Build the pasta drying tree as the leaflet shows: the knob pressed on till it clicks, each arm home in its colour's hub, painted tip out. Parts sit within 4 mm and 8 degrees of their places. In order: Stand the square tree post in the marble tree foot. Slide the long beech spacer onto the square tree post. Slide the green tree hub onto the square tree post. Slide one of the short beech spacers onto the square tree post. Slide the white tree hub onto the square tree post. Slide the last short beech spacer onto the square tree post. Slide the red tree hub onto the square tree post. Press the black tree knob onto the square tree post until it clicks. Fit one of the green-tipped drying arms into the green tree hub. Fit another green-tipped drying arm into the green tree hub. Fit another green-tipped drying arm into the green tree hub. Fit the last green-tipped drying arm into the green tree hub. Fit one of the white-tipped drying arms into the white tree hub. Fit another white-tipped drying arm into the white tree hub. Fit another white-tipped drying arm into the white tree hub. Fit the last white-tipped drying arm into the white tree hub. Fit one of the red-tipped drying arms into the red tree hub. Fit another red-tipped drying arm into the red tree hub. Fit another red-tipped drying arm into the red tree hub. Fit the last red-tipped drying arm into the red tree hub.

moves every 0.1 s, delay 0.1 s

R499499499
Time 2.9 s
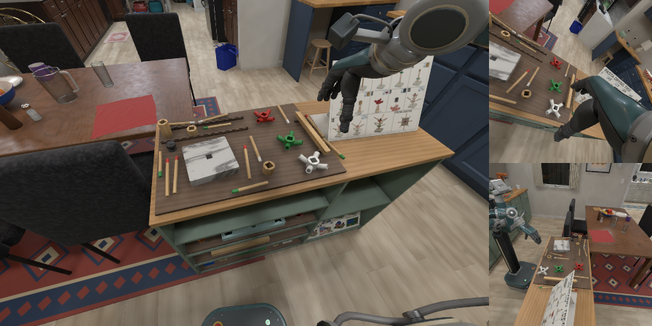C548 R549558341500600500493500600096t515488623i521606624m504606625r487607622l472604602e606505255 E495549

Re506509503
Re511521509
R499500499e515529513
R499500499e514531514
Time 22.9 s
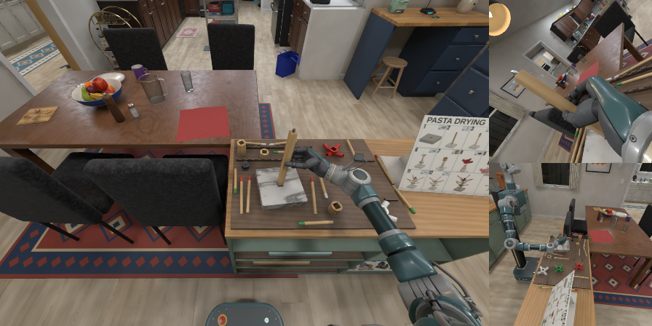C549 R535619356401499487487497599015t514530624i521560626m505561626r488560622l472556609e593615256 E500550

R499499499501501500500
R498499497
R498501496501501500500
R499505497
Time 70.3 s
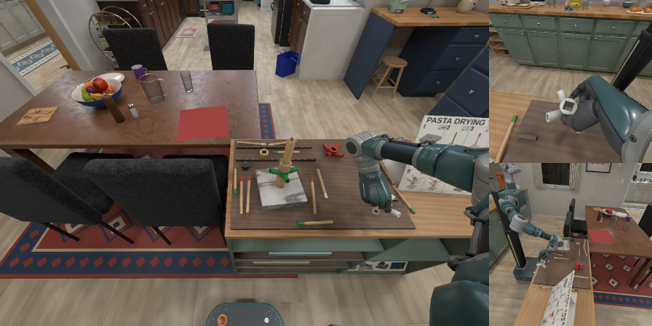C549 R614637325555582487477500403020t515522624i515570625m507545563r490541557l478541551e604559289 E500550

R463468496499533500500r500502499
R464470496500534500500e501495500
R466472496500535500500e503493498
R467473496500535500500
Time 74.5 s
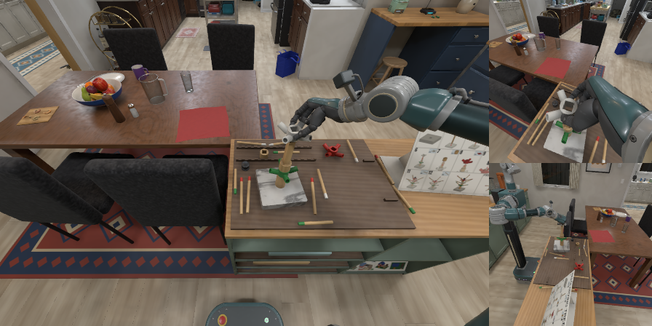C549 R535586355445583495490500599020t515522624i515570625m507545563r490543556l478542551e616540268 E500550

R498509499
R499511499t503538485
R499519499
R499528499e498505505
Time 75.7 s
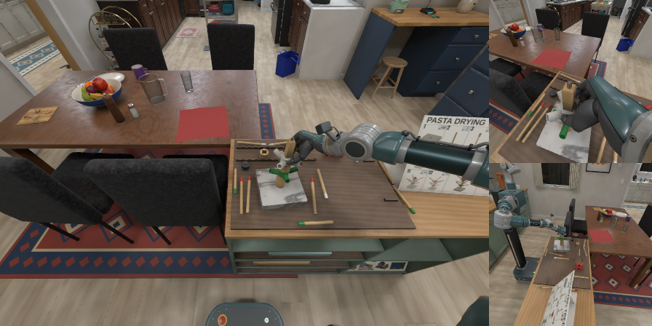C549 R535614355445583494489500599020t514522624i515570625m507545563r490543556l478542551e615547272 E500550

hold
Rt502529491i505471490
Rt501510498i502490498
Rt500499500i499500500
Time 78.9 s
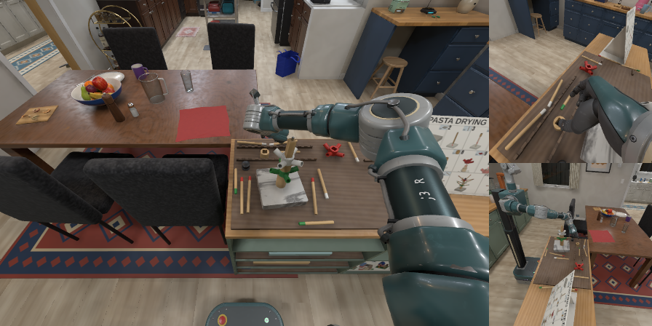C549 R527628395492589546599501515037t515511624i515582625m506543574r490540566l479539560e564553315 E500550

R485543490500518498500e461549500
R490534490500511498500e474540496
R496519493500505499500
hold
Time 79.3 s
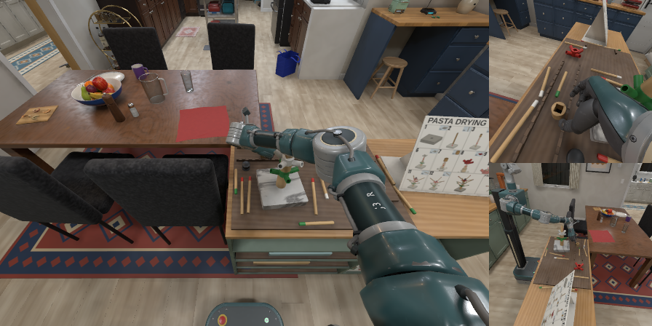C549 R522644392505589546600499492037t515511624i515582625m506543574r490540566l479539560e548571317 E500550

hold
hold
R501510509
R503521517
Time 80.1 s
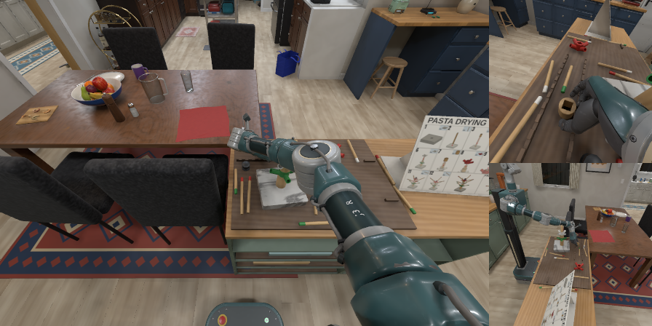C549 R523654398505589545600499492037t515511624i515582625m506543574r490540566l479539560e539579315 E500550

hold
R499500498
hold
Rt500505500i500495500
hold
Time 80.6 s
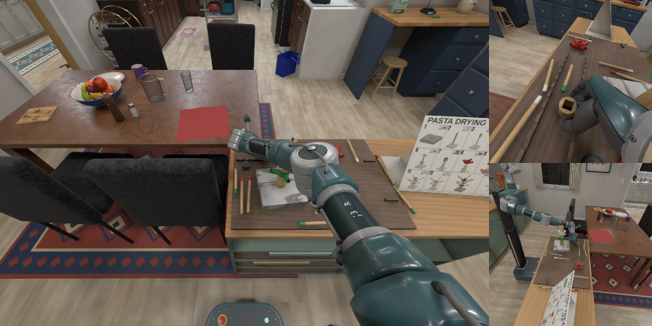C549 R523655398505589546600499492037t515511624i515582625m506543574r490540566l479539560e538580315 E500550

Ri500495500
Rt500504500i500495500
Rt500504500i500495500
Ri500495500
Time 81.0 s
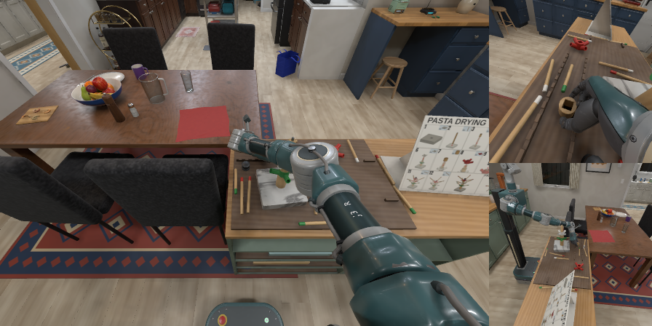C549 R523655398505589546600499492029t515516624i515577626m506543574r490540566l479539560e538580315 E500550

Rt500504500i500494500
Rt500504500i500494500
Rt500504500i500497500
Rt501513498i502486497m500500499r500500499l500500499
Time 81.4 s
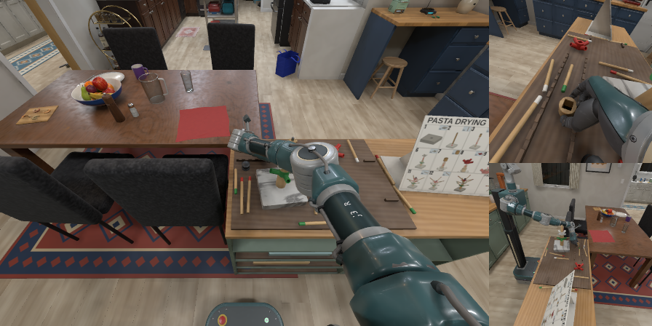C549 R523655398505589546600499492023t515520625i515572626m506543574r490540566l479539560e538580315 E500550

Rt502528492i504472491m500500497r500500497l501500497
Rt504538485i506462483
Rm500500497r500500497
Rt504539485i507461483m500500497r500500497l501500498
Rm500500497l500500498
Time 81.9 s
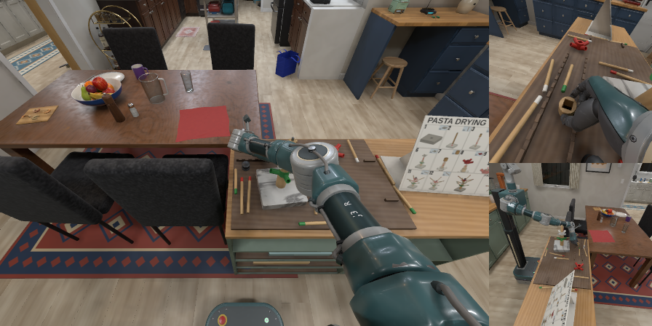C549 R523655398505589546600499492019t515522624i516570625m506543571r490540563l479539557e538580315 E500550

Rm500500497r500500497l500500498
Rm500500497r500500497l500500498
R499497499
R499485499m500500497r500501497l500501498
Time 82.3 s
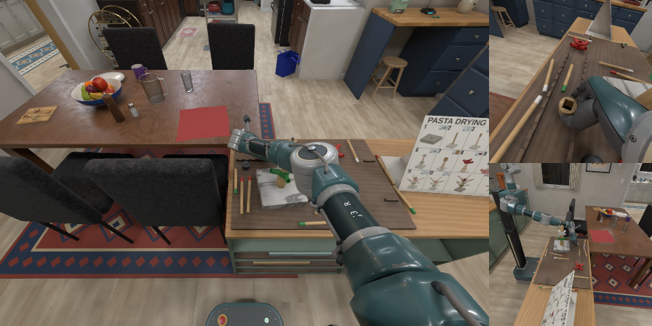C549 R523655398505589546600499492019t515522624i514570625m506543567r490540559l479539554e538580315 E500550

R500470498500498500500
R502455495500492500500e536468507
R503448491500485500500m500501498r499501499l500501499e547460505
R505443488500478500500e558456498
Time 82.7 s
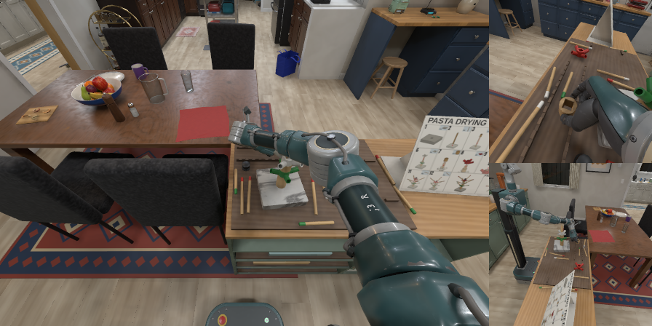C549 R523642397502589546600499499019t515522624i514570625m506543564r490541557l479540552e546574316 E500550

R506442485500473500500e560457492
R506442483500469501500m500501499r500502499l500501499e560458486
R505444483500467501500
R505446483500466500500
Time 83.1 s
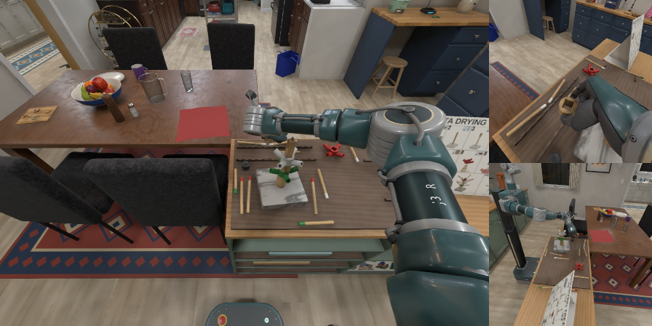C549 R525620391484589543593499536020t515522624i514570625m506545563r490542556l478542551e569555314 E500550

R506447484501466500500e549471471
R505448485501466500500e545472468
R505449485500466500500
R505450484500466500500
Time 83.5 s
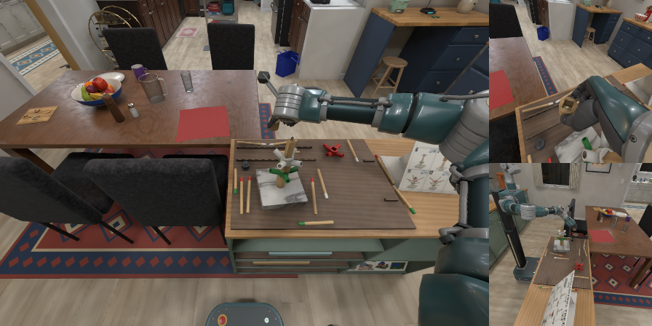C549 R527600384467589531567499574020t515522624i514570625m506545562r490543556l478542551e589543302 E500550

R506450482500466500500
R508453475500467500500
R510458466500467500500
R513474456500469500500e530500460
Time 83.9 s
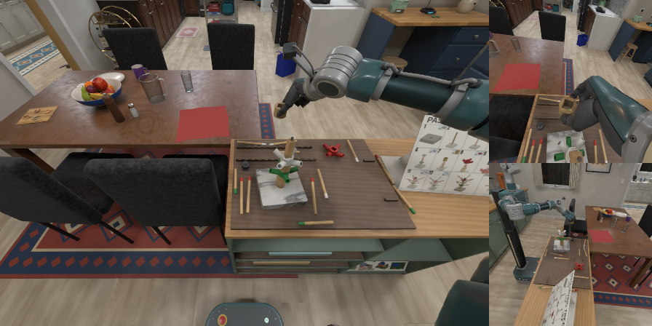C549 R529581375456589512527500596020t515522624i514570625m506545562r490543556l478542551e603538288 E500550

R515492449500472500500
R512511455500479500500
R508523469499487499500
R503522484499493499500
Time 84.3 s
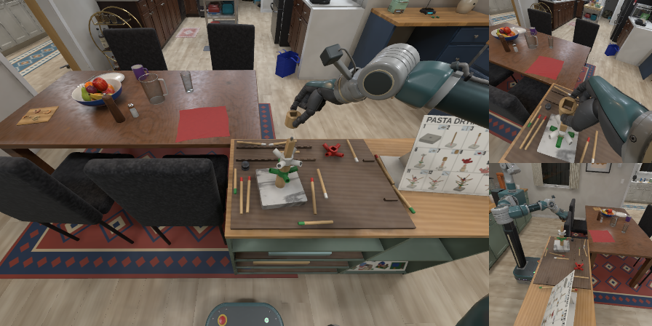C549 R534579358454589497493499600020t515522624i514570625m506545562r490543556l478542551e613540273 E500550

hold
hold
hold
Rt502539485i507461483
hold
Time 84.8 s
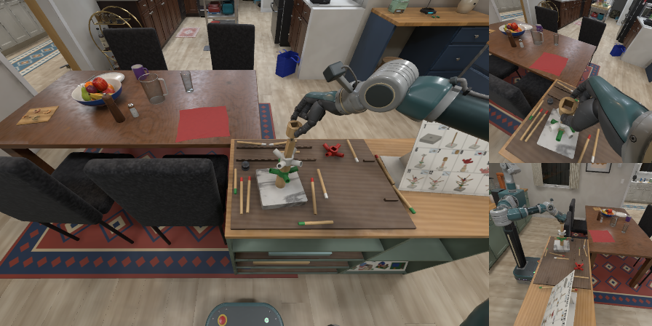C549 R535583355455589495489500599020t515522624i514570625m506545562r490543556l478542551e615543270 E500550

hold
R499502499
R500505499500499500500t507539485
R500508499500498500500
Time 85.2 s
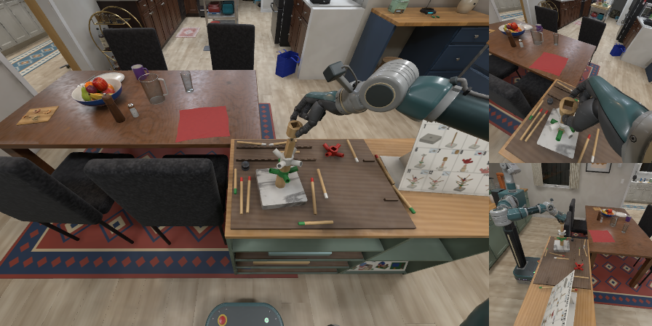C549 R535583355455589495489501599020t511523624i516570626m506545562r490543556l478542551e615543270 E500550

R500509499
R499509499
R498509498
R498509498
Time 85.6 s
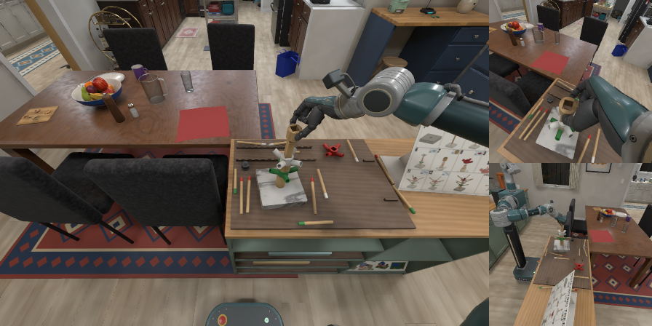C549 R535587355455589494487501599020t513522624i516570626m506545562r490543556l478542551e615544270 E500550

R499510498
R499516499t508539485
R499524499
R499531499
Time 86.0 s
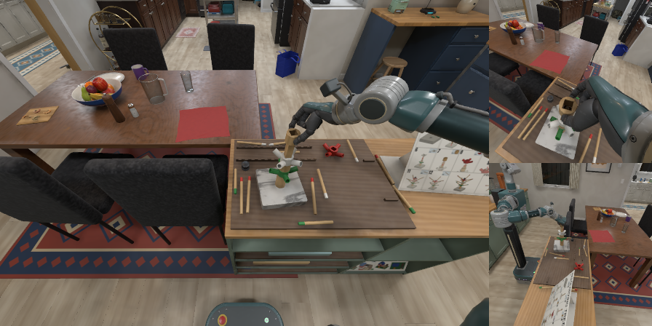C549 R535591355455589494487501599020t514522624i516570626m506545562r490543556l478542551e615546271 E500550

R499532499e498507504
R498527499
R498520498
R499511498
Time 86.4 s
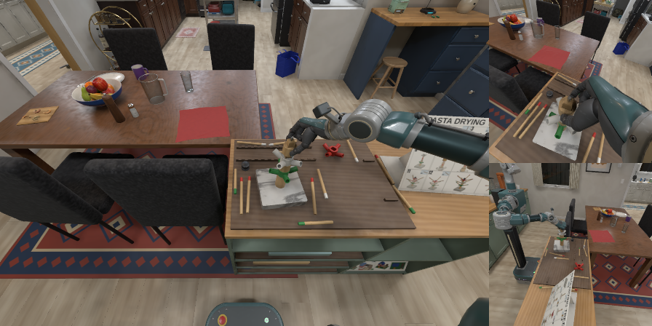C549 R535604355455589493487501599020t516522624i516570625m506545562r490543556l478542551e615549272 E500550

R499504498
hold
hold
Rt503527492i503473491
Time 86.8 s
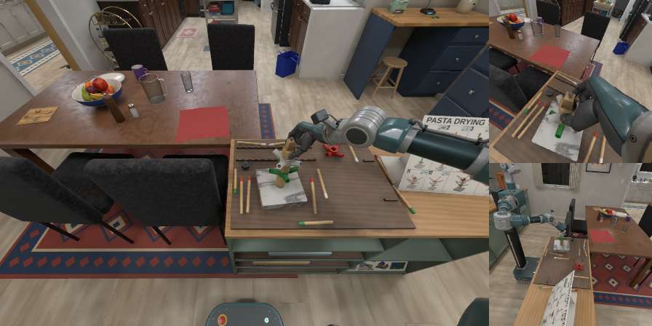C549 R535606355455589494487500599020t516522624i516570625m506545562r490543556l478542551e615550272 E500550

Rt500506499i500493499
Rt500499500i500501500
Rt500499500i501501500
Rt500499500i501502500
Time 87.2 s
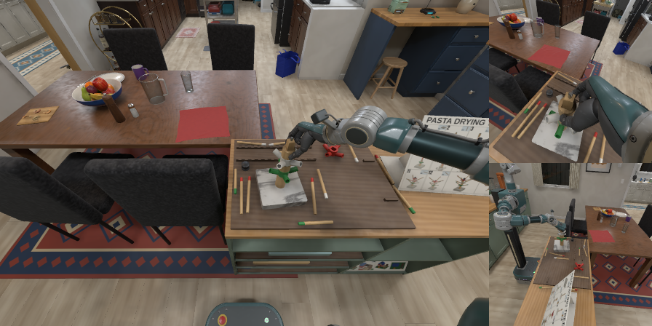C549 R535607355455589494487500599023t517520625i516572626m506545562r490543556l478542551e615550272 E500550

Rt500498500i501502500
Rt499494500i499506500m500499503r500499502l500499501
Rt499490500i499511500m500499506r500497503l501498505
Rt499492500i499508500r500499505l500499503
